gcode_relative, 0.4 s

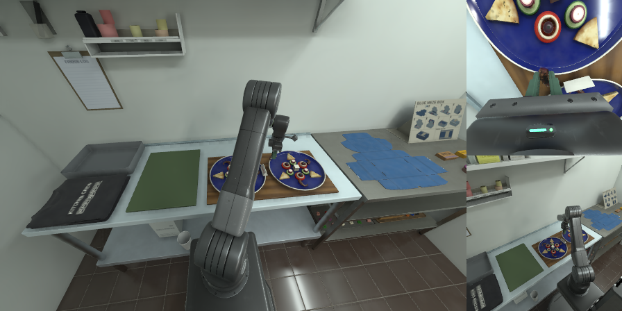R 579 -338 85, 0 1 -100, -97 24 0, 18. Base. Head -7 42. Camera -84 -12 718, 74 -9 -67, -12 -99 0

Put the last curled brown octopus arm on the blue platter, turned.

G91 G1 X-1.7 Y-39.2 Z-5.5 A0.1 B-0.3 C-3.4 S16.5
